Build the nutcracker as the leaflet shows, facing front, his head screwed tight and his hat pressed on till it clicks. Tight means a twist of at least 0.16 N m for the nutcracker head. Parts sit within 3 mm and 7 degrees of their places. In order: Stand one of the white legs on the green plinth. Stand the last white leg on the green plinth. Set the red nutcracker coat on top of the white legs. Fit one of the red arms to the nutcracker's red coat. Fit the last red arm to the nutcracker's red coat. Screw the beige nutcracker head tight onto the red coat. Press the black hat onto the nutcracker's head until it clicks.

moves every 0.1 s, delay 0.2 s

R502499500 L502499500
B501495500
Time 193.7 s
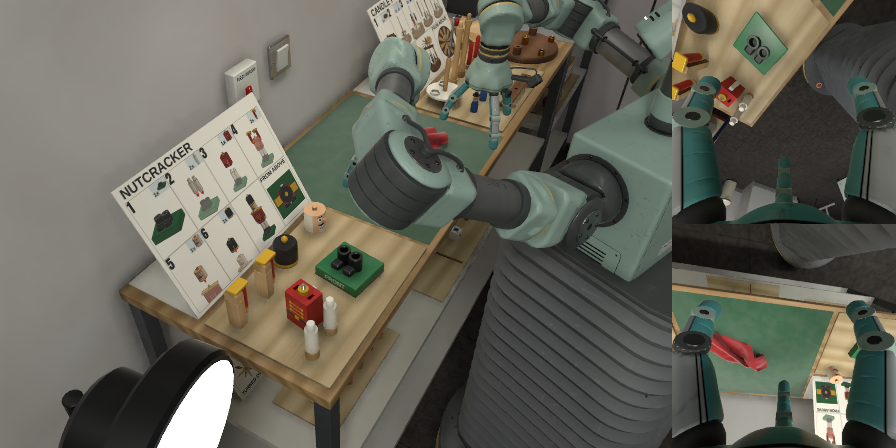C542 R577676526500600499419500441142t500418647i571541647m429541647e630634569 L523668458500600500581500559142t500582647i571459647m429459647e517608388

B505482500
L503498501 B509467500
B512457500
B511458500
B508468500
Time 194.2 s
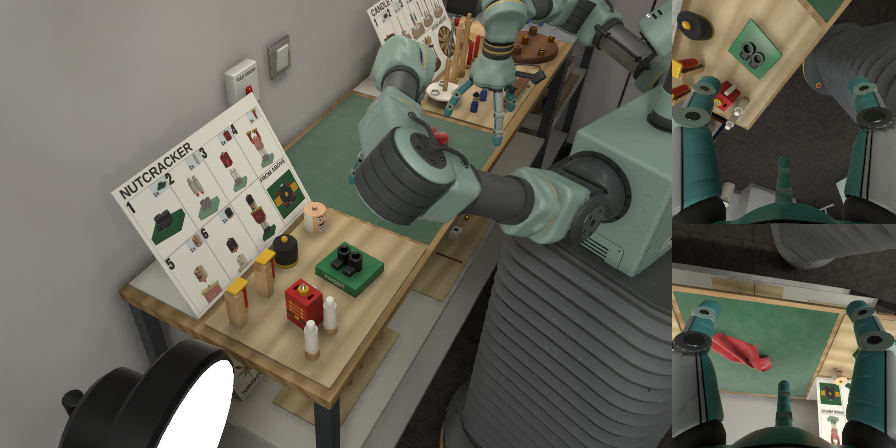C542 R584676534501600500419500441142t500418647i571541647m429541647e639634578 L529668466501600500581499559142t500582647i571459647m429459647e524607397

hold
hold
hold
hold
hold
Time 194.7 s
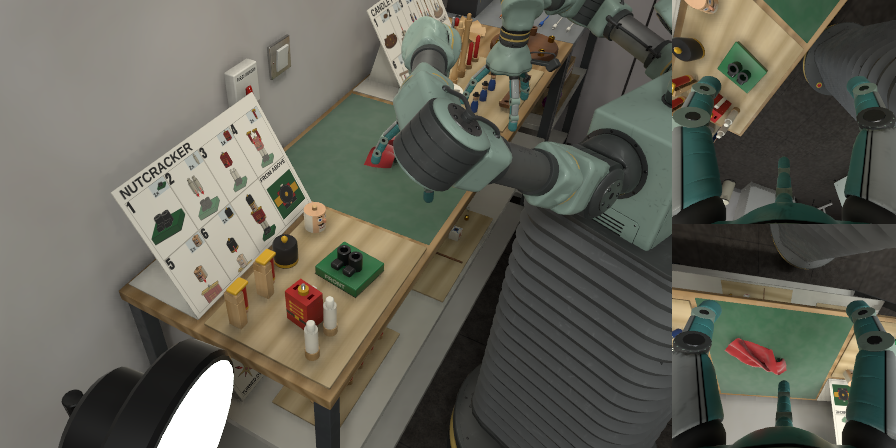C542 R589676540501600500419500441142t500418647i571541647m429541647e642634583 L535668472501600500581499559142t500582647i571459647m429459647e529609402

hold
hold
hold
hold
hold
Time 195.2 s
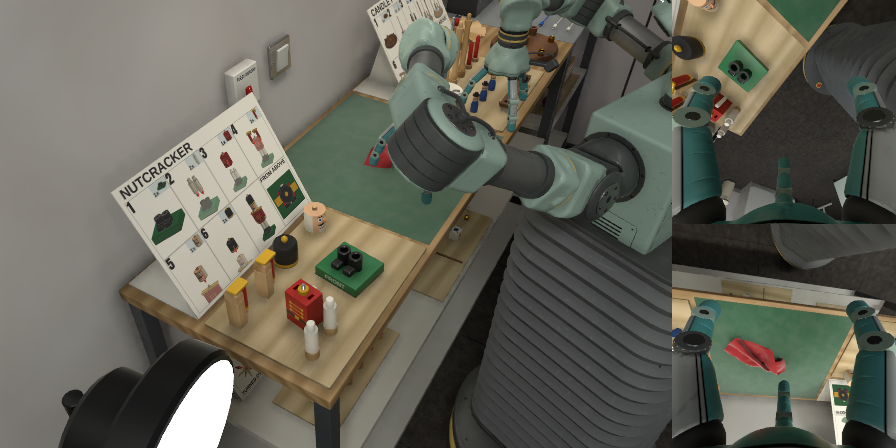C542 R590676542500600499419500441142t500418647i571541647m429541647e643634584 L536668474500600500581500559142t500582647i571459647m429459647e529608403

hold
R502499501
hold
Lt500499500i499500500m501500500
L499499497500497500500t500491500i492505500m508505500
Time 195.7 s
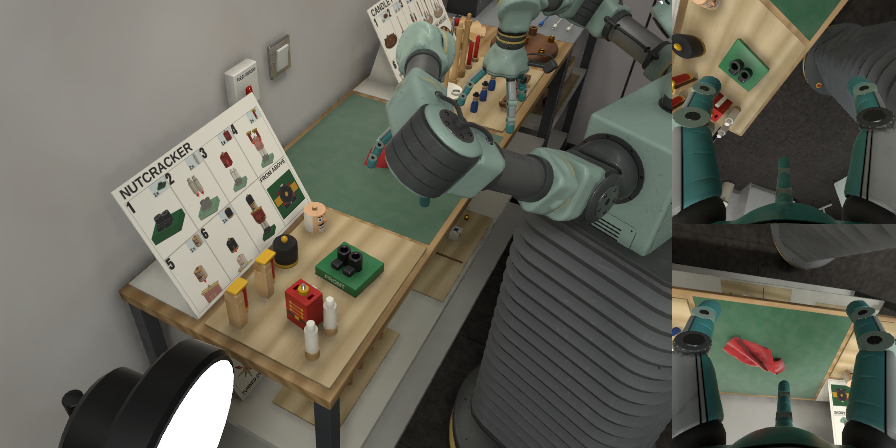C542 R589676541500600499419500441142t500418647i571541647m429541647e643634584 L535668473500600500581500559142t500582647i571459647m429459647e529608403

L494499491500493500500t500488500i490506500m510506500
L486504484500487500500t500489500i490506500m510506500
L479512476500483500500t500492500i491505500m509505500
L473520471500480501500t500494500i490505500m510505500
L470526467500479501500t500495500i490505500m510505500
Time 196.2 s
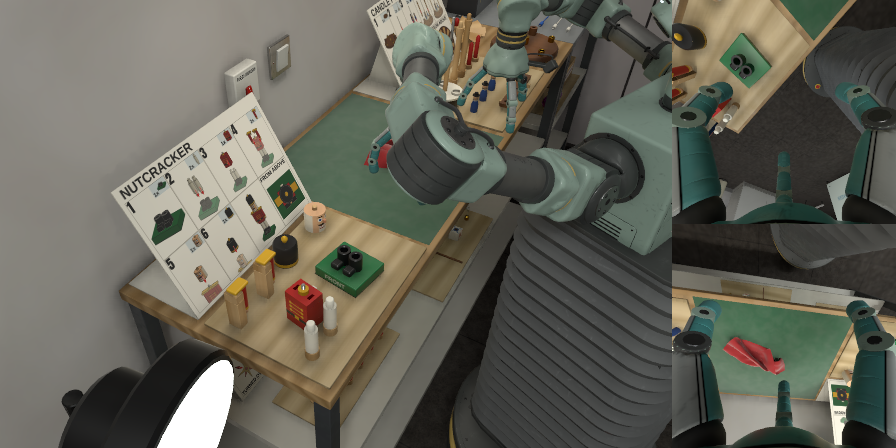C542 R589676541500600499419500441142t500418647i571541647m429541647e642634584 L531669469501600500574499568119t500568647i558466647m442466647e529612399

L469528466500479501500t500495500i491506500m509506500
L470530466499479500500t500493500i491506500m509506500
L470530467499479501500t500492500i490506500m510506500
L470531466499479501500t500492500i490506500m510506500
L470530466499479501500t500492500i490506500m510506500
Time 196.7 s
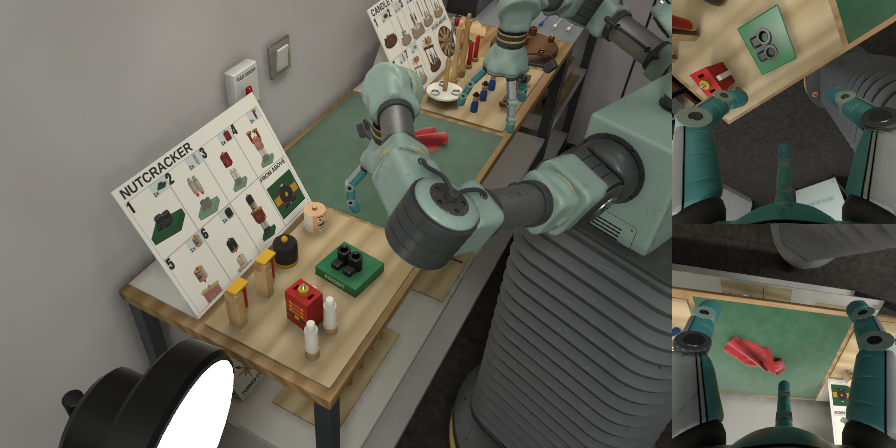C542 R589676541500600499419500441142t500418647i571541647m429541647e643634584 L519681457501600501552499586089t500557647i543475647m457475647e529629387

L469530465499479501500t500492500i489506500m511506500
L470530465499480501500t500491500i489506500m511506500
L469530466499480501500t500489500i489506500m511506500
L470531467500480501500t500488500i495503500m505503500
L471532468500479501500t500487500i495503500m505503500
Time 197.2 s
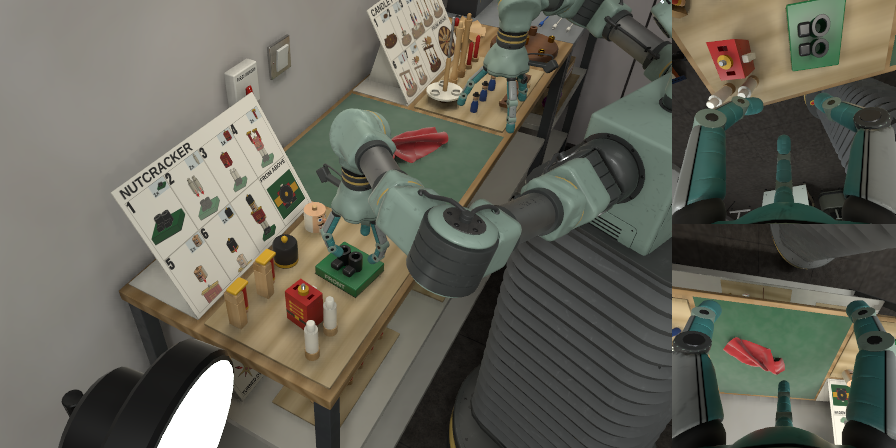C542 R589676541500600499419500441142t500418647i571541647m429541647e643634584 L506693444500600500526500597055t500543647i528484647m473484647e535630380

L476530472500481501500t500487500
L482526479500484501500t500494498i490506496m510506496
L489518487499489501500t500496500i499500500m501500500
L495510493t500498500
hold
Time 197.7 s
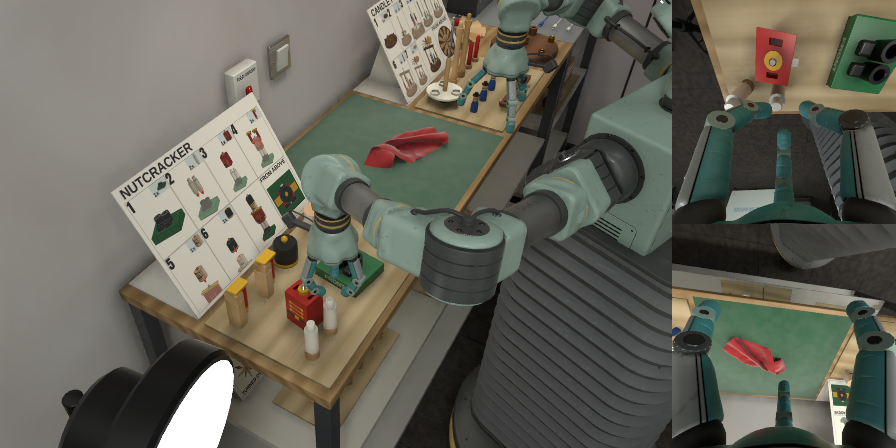C542 R589676541500600499419500441142t500418647i571541647m429541647e643634584 L496705434500600500502500600032t500528646i519489645m481489645e536631378

L501500499500499500500i502499500m498499500
hold
hold
L501505500
L501511499
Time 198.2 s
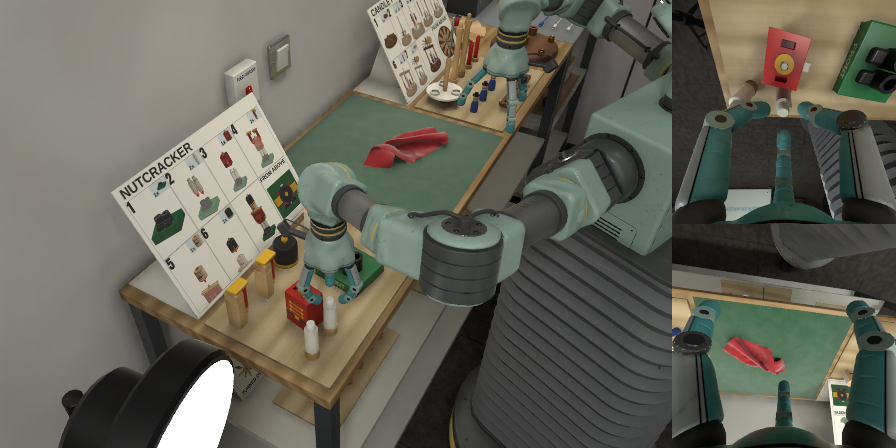C542 R589676541500600499419500441142t500418647i571541647m429541647e643634584 L495706434500600500499500600037t500526647i523487646m477487646e536631378

L501519499
L501522499e495511501
L502523500e494512502
L502520500e495511501
L502513500
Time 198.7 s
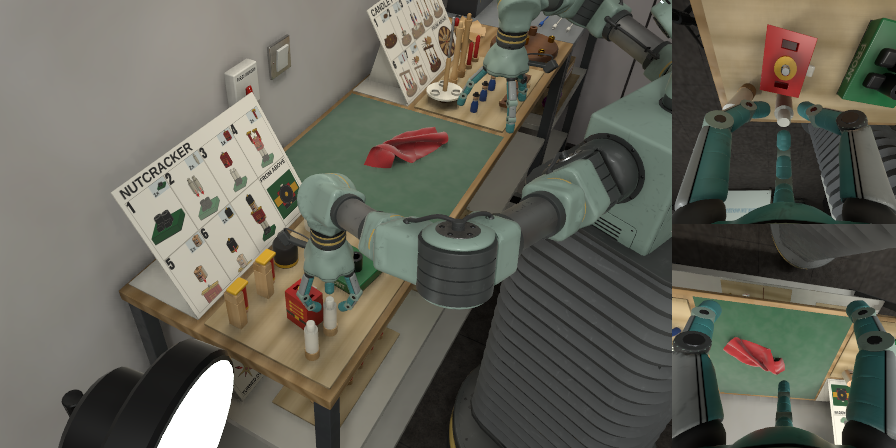C542 R589676541500600499419500441142t500418647i571541647m429541647e643634584 L495713433500600500499500600037t500526647i523487646m477487646e535634378

hold
hold
hold
hold
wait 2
L502497499
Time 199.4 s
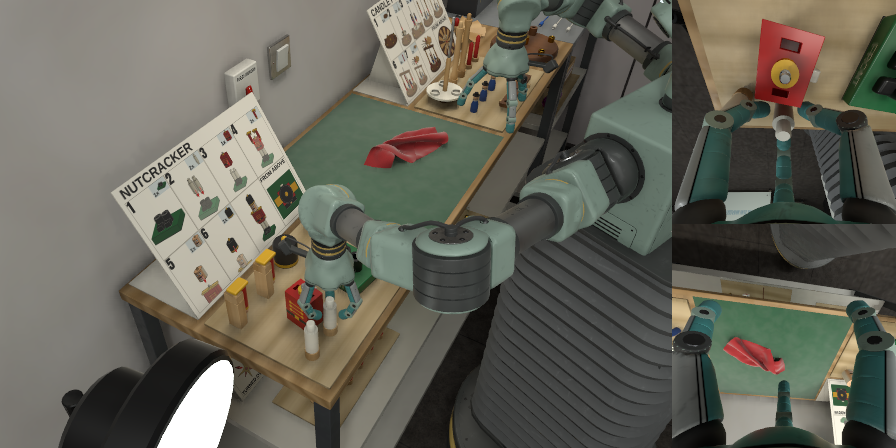C542 R589676541500600499419500441142t500418647i571541647m429541647e643634584 L495717433500600500499500600037t500526647i523487646m477487646e534636379

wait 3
L502498500
hold
hold
Lt500495500i496502500m504502500
hold
Lt500495500i496503500m504503500
Lt500495500i496503500m504503500
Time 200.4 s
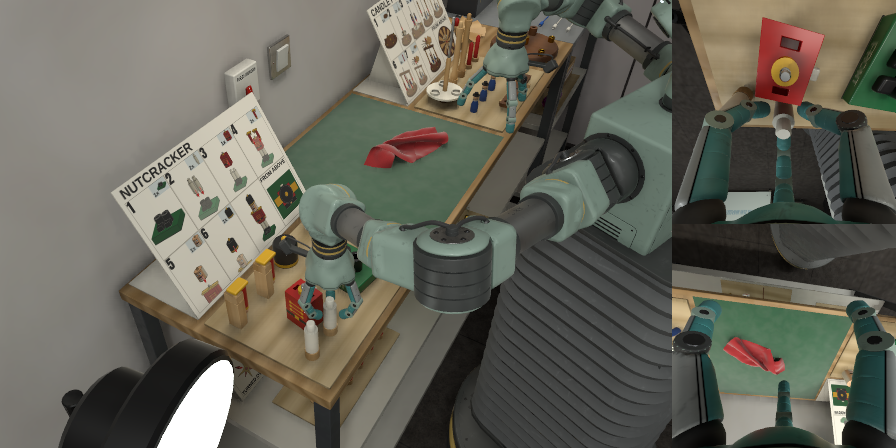C542 R589676541500600499419500441142t500418647i571541647m429541647e643634584 L495716433500600500499500600032t500524647i521487646m479487646e534635378

Lt500495500i496503500m504503500
Lt500495500i496502500m504502500
Lt500499500i499500500m501500500
Lt500495498i493504497m507504497
Lt500490495i487508493m513508493
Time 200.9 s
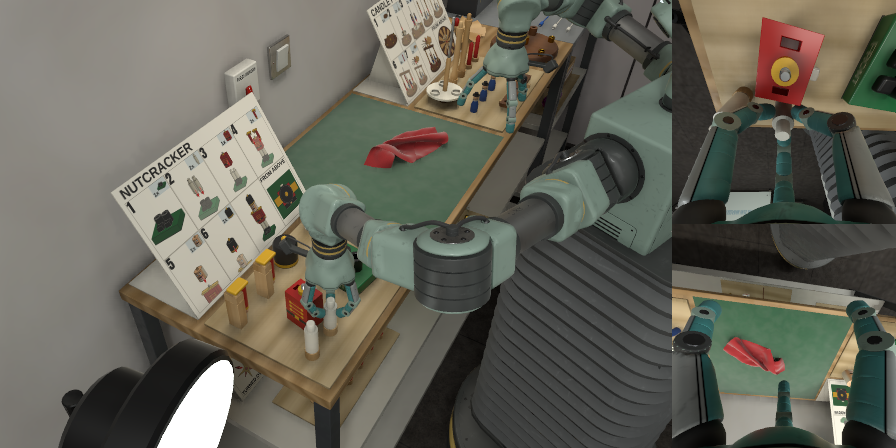C542 R589676541500600499419500441142t500418647i571541647m429541647e643634584 L495716433500600500499500600022t500518647i517490647m483490647e534635378

Lt500487493i483510490m517510490
L501495500m516509491
L501488500
L503480501
L505473503
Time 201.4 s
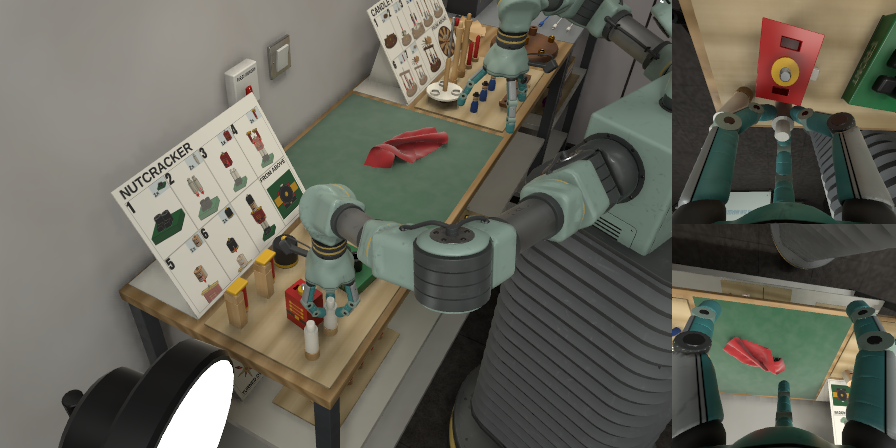C542 R589676541500600499419500441142t500418647i571541647m429541647e643634584 L495715433500600500499500600019t500516646i516491646m484491646e534635378

L514472511
L525473522
L534476534500499500500
L537479543
L532481550
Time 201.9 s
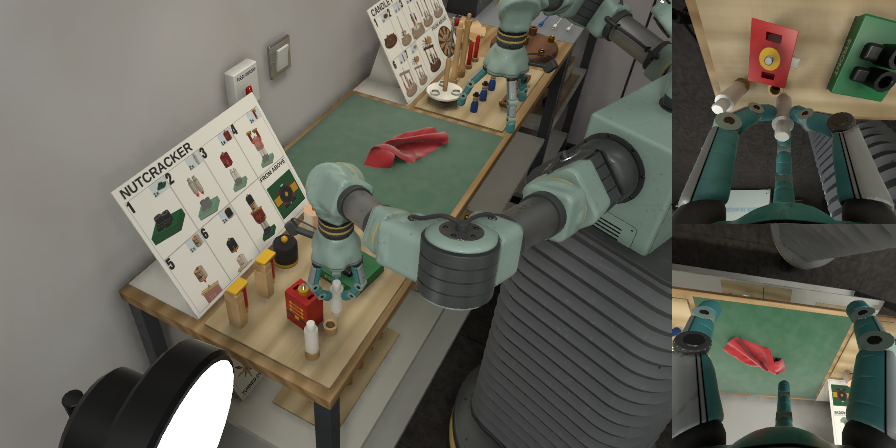C542 R589676541500600500419500441142t500418647i571541647m429541647e643634584 L501706439500600500499500600019t500516646i516491646m484491646e535633378

L523482556e462543532
L512484558
L503487557501499500500
L499493549501498500500
L499499537
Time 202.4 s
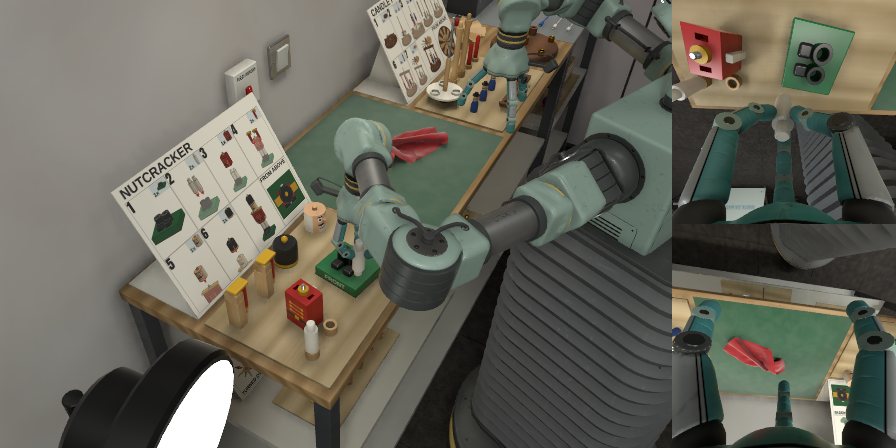C542 R589676541500600500419500441142t500418647i571541647m429541647e643634584 L509699460499600500499500600019t500516646i516491646m484491646e522649391

L500502524
hold
hold
L502499500500500500500
hold
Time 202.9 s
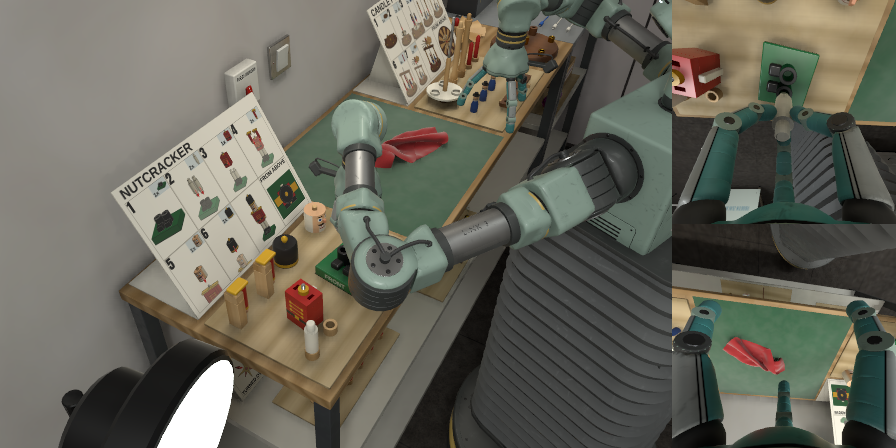C542 R589676541500600499419500441142t500418647i571541647m429541647e643634584 L509700470500600500497500600019t500516646i516491646m484491646e515663403

hold
L501502501498500498500
L500506501497500497500e497502507
L500509501e497501508
L501510501e499500502
L502511500499500500500
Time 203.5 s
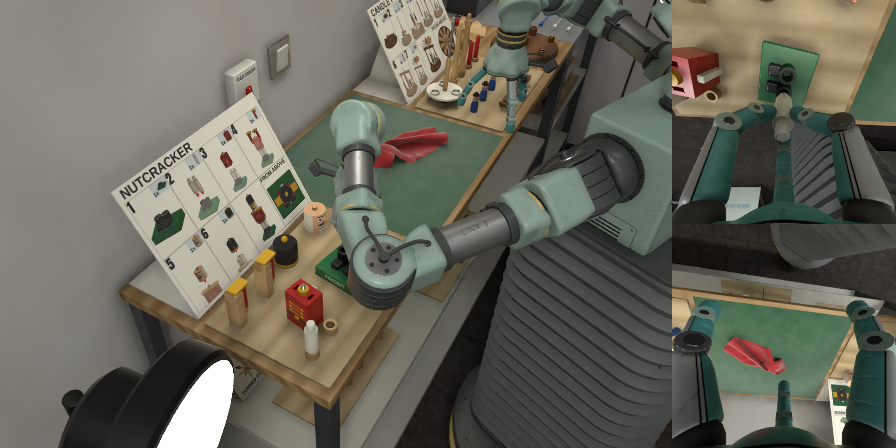C542 R589676541500600499419500441142t500418647i571541647m429541647e643634584 L509701470502600498497502600019t500516646i516491646m484491646e515663405

L502511500
L502511499
L502510499
L501507500
hold
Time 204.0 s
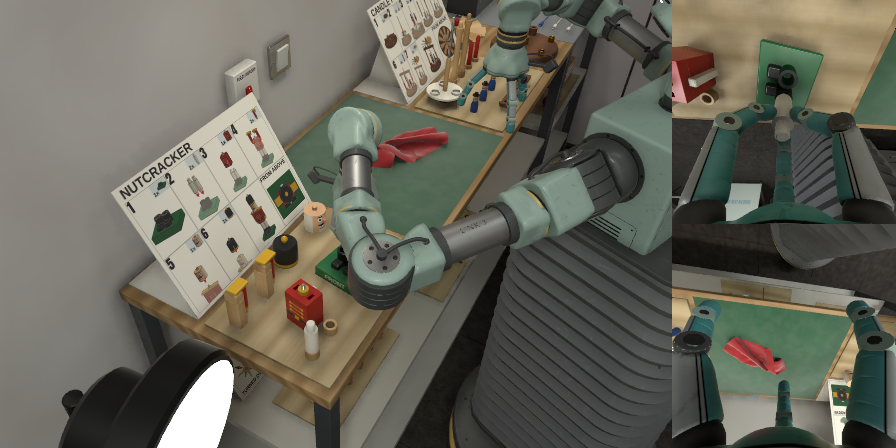C542 R589676541500600499419500441142t500418647i571541647m429541647e643634584 L509706470502600497497503600019t500516646i516491646m484491646e515664404

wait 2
Lt500494498i492504496m508505496
L501499500t500501500i499500500m501500500
L501498500t500502500i501499500m499499500
L501496499t500503500i502499500m498499500
L502490499t500503500i503499500m497498500
L502481499500499500500t500508500i507496500m493496500
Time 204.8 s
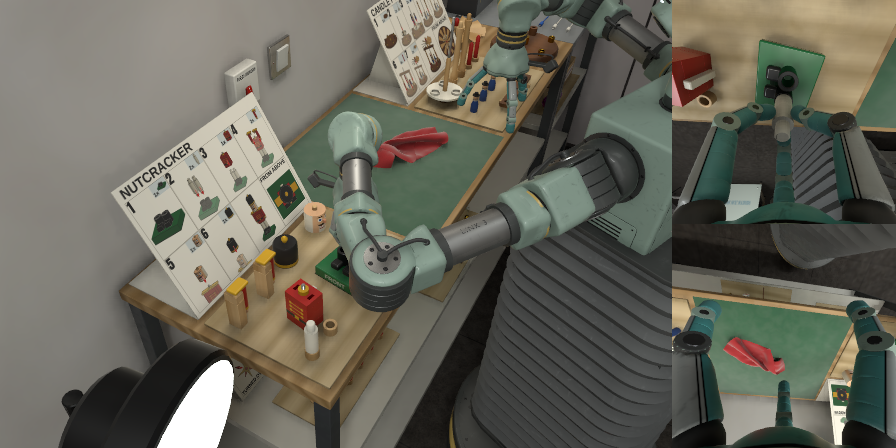C542 R589676541500600499419500441142t500418647i571541647m429541647e643634584 L508707470502600497497503600023t500518646i517490646m483490647e515664404

L501468496500495500500t500509500i507496500m492496500
L498460491500489500500t500508500
L491465474500481501500i503498500m497498500
L484478457500474501500
L479493443500471502500
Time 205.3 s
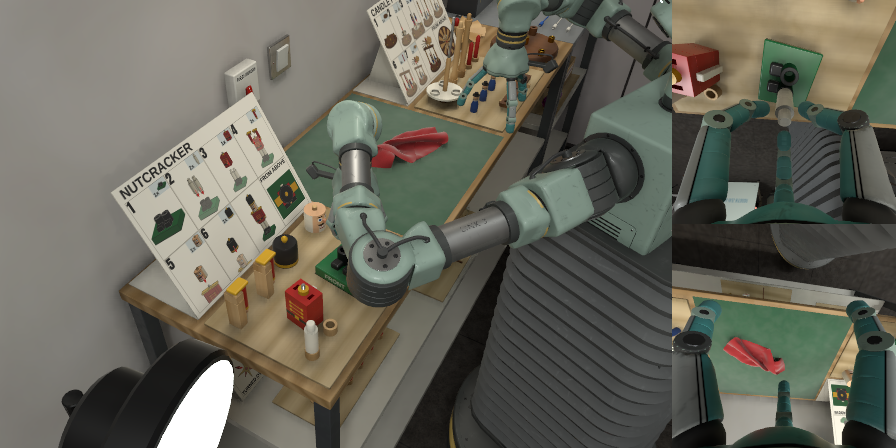C542 R589676541500600499419500441142t500418647i571541647m429541647e643634584 L508698469503600497491503600042t500529646i525486646m475486647e515660404

L477504437500470502500e537450446
L477509437501471502500e539451453
L477512437501472501500e537463461
L477513437501472501500
L476514437501473501500
